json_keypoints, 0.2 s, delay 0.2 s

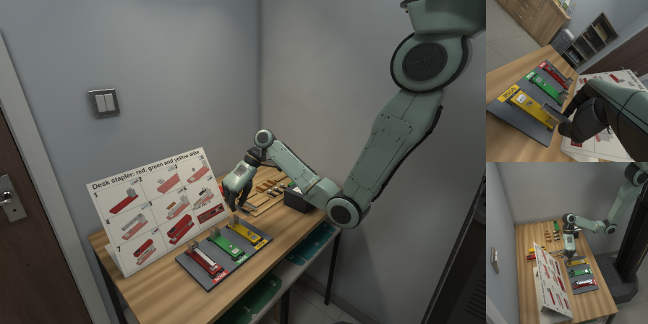R 526 133 876, 18 1 -98, 5 100 2, 4, tips 19 39 149, 21 70 150, 8 54 76, -13 52 67. Base. Camera -30 630 1383, 66 -63 -41, -70 -71 -2
{"arm": {"points": [504.0, 132.1, 994.3, 525.0, 121.6, 876.0, 526.1, 145.2, 876.4], "thumb": [19.2, 39.3, 148.6], "index": [21.4, 69.9, 150.1], "middle": [8.1, 54.2, 75.6], "ring": [-13.3, 51.6, 67.2]}, "base": [0.0, 0.0, 0.000]}

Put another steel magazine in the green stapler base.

{"arm": {"points": [462.1, 226.1, 993.1, 483.0, 218.5, 874.7, 483.9, 238.5, 875.3], "thumb": [21.1, 52.1, 144.8], "index": [23.4, 57.3, 145.6], "middle": [8.1, 54.2, 75.5], "ring": [-13.3, 51.1, 67.3]}, "base": [-0.1, 0.0, 0.000]}
